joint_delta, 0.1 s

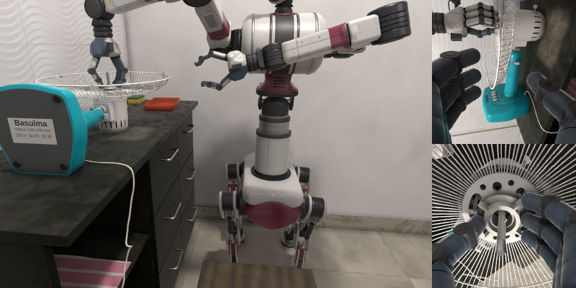R joints 128 3 -80 98 -119 76 -52, 389 -603 1032, 0 0 -100, -74 67 0, 37, tips 0 -29 145, 23 27 146, 0 26 147, -23 26 147. L joints 108 7 74 114 -12 15 -72, 384 -273 1068, 1 -98 -22, 1 22 -98, 49, tips 0 34 145, 23 -33 147, 0 -32 146, -23 -33 147. Torso joints 180. Camera 1324 -117 1156, -94 -11 -33, -12 99 0

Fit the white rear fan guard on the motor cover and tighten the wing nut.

R460492465501539538782485t500509498i500495499m500498500r500496499 L499501500500499500500501t500500500i500499500m500500499r500500500
